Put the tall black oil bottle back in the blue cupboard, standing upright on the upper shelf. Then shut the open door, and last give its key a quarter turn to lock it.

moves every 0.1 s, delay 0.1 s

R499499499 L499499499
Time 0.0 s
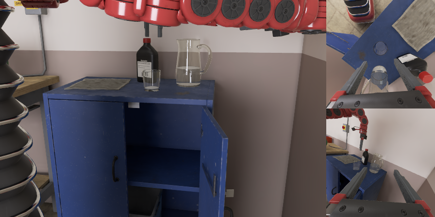C516 R574499495469507595593481532080e554490402 L490511579500600500435500576080e450449552

L499499502500500499500
L501499505501500497500
R498498500 L503499512502499494500
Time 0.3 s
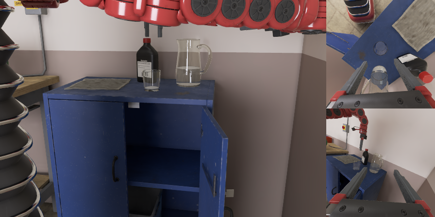C516 R574499495469507595593481532080e554490402 L490511580500600500435500576080e450449552

L506499519502499491500
L508498528503499487500
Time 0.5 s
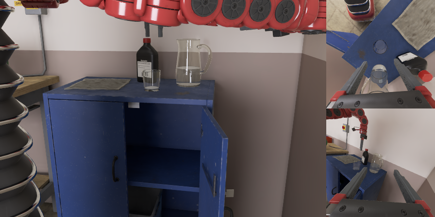C516 R574499495469507595593482532080e554490402 L490511581502600501435501576080e449450552

L510498535504499483500
L509497541506498480500
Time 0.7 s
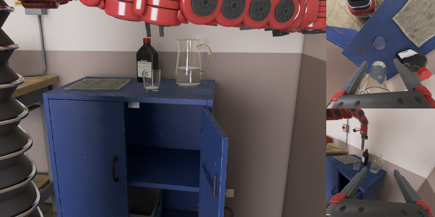C516 R574498495469507595593481532080e554490402 L492511585508600501435504576080e447451555

L507496543507497478500
Re502501502 L503494542509496479500e471523511
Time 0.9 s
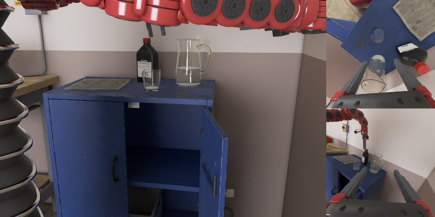C516 R574499495469507595593482532080e554490402 L494511591519598504435509576080e444454558

Re502502502 L500494540510495479500e471525507
L496495536512494481500
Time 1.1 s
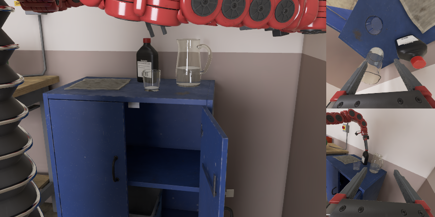C516 R574498495469507595593482532080e554490402 L496510601534593509435516574080e439459560

L494495534513493483500
L492496529515491486500e489542486
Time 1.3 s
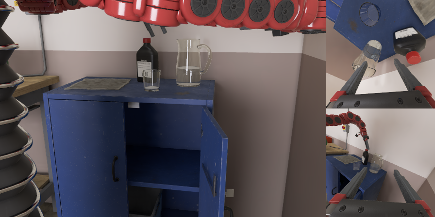C516 R574498495469507595593481532080e553490402 L496510608545588516435520573080e433463561

L490497525516489489500e503546478
L488497518517487492500e521549467
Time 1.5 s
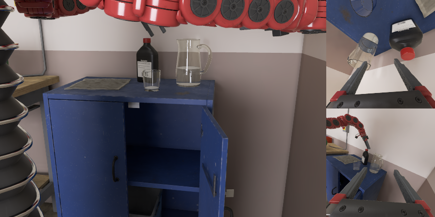C516 R574498495469507595593481532080e554490402 L495509614552582526433520572080e431470560

L484498513516485494500e538548462
L480500505514483497500e549543456
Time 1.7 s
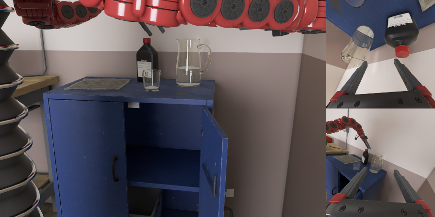C516 R574498495469507595593482532080e554490402 L493509618554575538429517569080e433479554

L476505498513481500500e553537454
R499499499 L475506490512480502500
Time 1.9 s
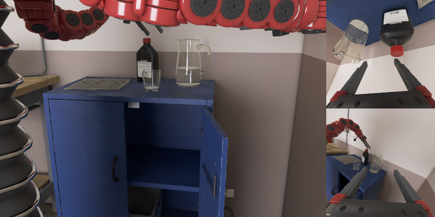C516 R574498495469507595593482532080e554490402 L490508620553569550423513563080e441487546

L473506484511480503500
L473505480510482503500
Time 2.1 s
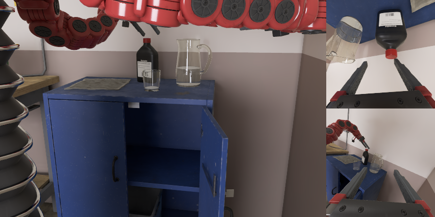C516 R574499495469507595593482532080e554490402 L485509619546565561416509554080e449493537

L476503480509485503500
R498499500 L482503482506488503500
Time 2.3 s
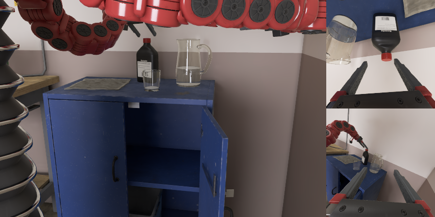C516 R574499495469507595593482532080e554490402 L480510616538561570410505544080e456497528

L487501487504492503500
L492500492502495502500
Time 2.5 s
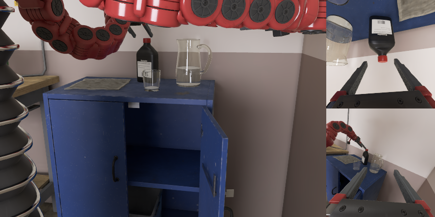C516 R574499495469507595593482532080e554490402 L477511613533559574408503539080e459500521

hold
hold
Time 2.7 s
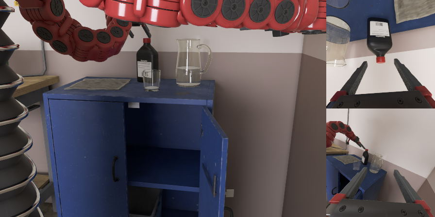C516 R574499495469507595593482532080e554491402 L474512611528558577406501534080e461502519

hold
hold
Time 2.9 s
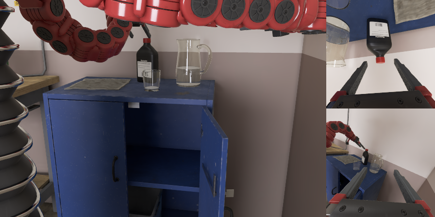C516 R574499495469507595593482532080e554491402 L474512610527558577406500533080e461502518

hold
hold
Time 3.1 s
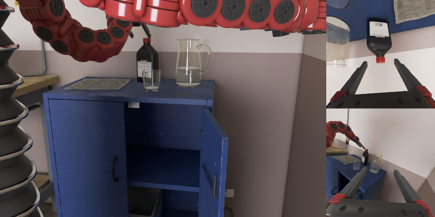C516 R574499495469507595593482532080e554491402 L474512610527558577406500533080e461502518

hold
L497498500
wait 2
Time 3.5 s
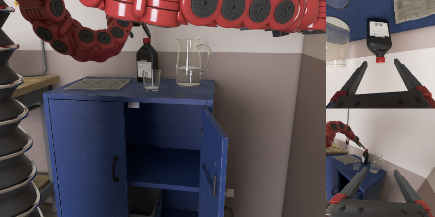C516 R574499495469507595593482532080e554491402 L474512610527558577406500533080e461502519

R499498499
hold
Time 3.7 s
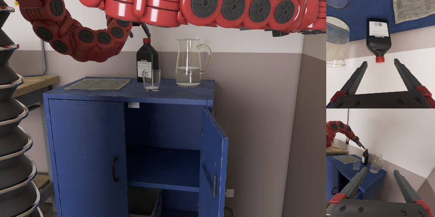C516 R574499495469507595593482532080e554491402 L474511610527558577406500533080e461502519

hold
L500500503
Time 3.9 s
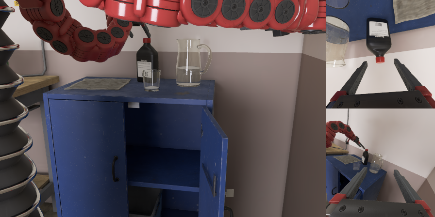C516 R574498495469507595593482532080e554490402 L474511610527558577406500533080e461502519

L502502508
L505506516
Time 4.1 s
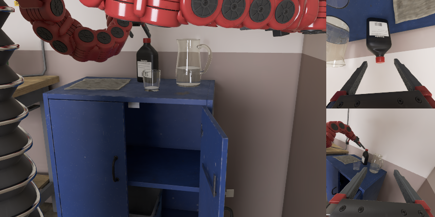C516 R574498495469507595593482532080e554490402 L474512611527558577406500533080e461502519

R498499500 L507509524501499499500
L509512530
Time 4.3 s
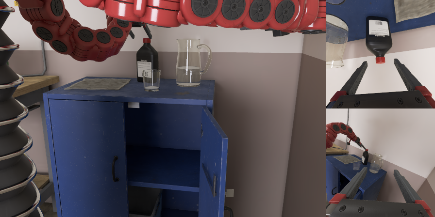C516 R574498495469507595593482532080e554490402 L475513613527558577406500533080e460502521

L511514533
L509513532
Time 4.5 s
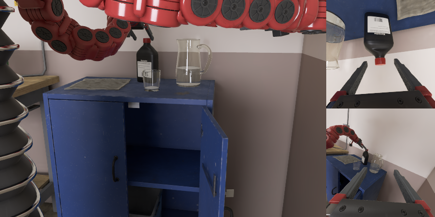C516 R574499495469507595593482532080e554490402 L478516620526557578405500532080e459503524

L507512529
L505508523
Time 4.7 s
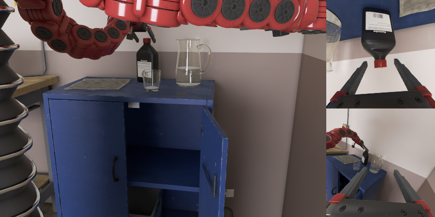C516 R574499495469507595593482532080e554490402 L480519626526557578405500532080e456504529

L504507516
L502503510
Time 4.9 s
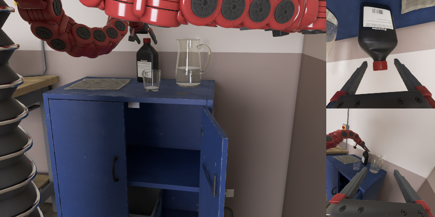C516 R574499495469507595593482532080e554490402 L481520630526557578405500532080e454505533

L501502506
hold
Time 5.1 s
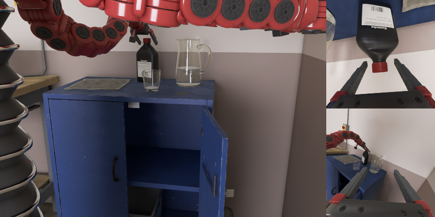C516 R574499495469507595593482532080e554490402 L482521632526557578405500532080e453505535

hold
hold
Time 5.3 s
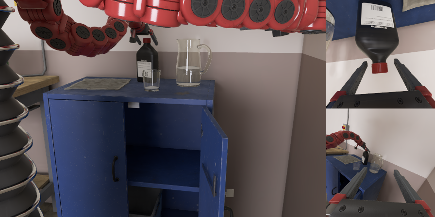C516 R574499495469507595593482532080e554490402 L482522633526557578405500532080e453505536

L499498500500500500460
L499498500500500500460
L499499500500500500460
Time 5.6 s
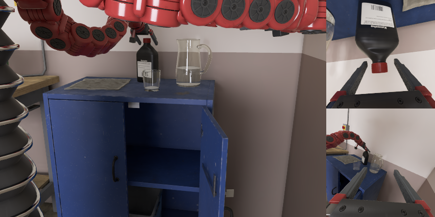C516 R574499495469507595593482532080e554490402 L482521633526557578405500532080e453505536

L499499499500500500460
L499499499500500500460
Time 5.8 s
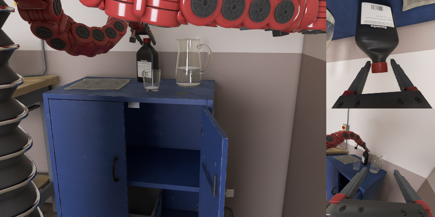C516 R574499495469507595593482532080e554490402 L482521633526557578405500532052e453505536

L498499499500500500460
hold
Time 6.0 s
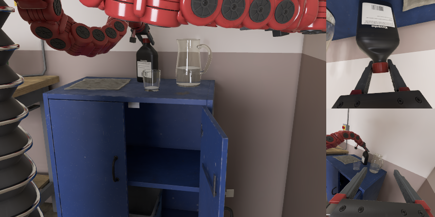C516 R574499495469507595593482532080e554490402 L482521633526557578405500532040e453505536

L498499500
hold
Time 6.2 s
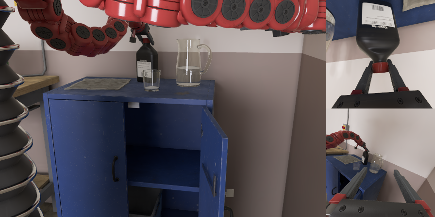C516 R574499495469507595593482532080e554490402 L482521633526557578405500532038e453505536

hold
L498497500
L498494500
L498490500
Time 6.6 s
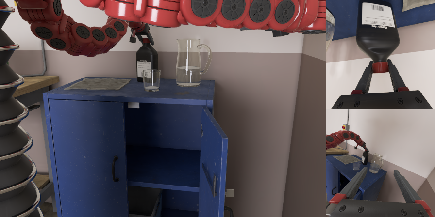C516 R574499495469507595593482532080e554490402 L482521633526557578405500532038e453505536

L499485498
L501478493
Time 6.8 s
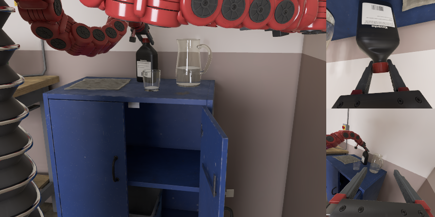C516 R574499495469507595593482532080e554491402 L482521633526558577405500532038e452504537

L502474488500499500500
L504469483
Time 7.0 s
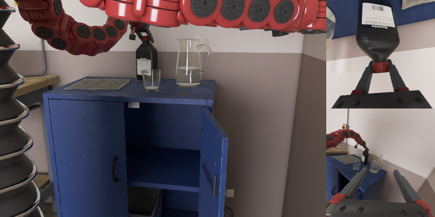C516 R574499495469507595593482532080e553490402 L482517632526557578405500532038e453503536

L505468479500498500500
L508467473500498500500
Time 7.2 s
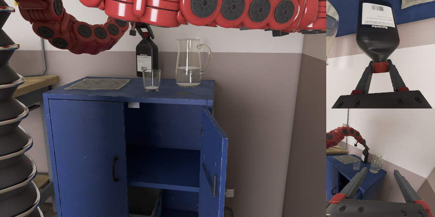C516 R574499495469507595593482532080e553490402 L483513629526558578405500532038e455500535

L508467469500497500500
L511469463500497500500
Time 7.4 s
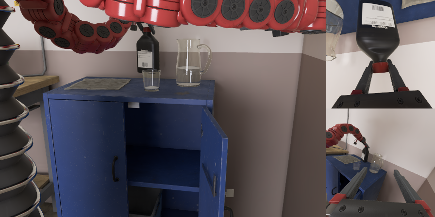C516 R574499495469507595593482532080e553490402 L484507624525557578405500530038e459498532

Re502501503 L511469461500496500500e527483470
L512473458500497500500
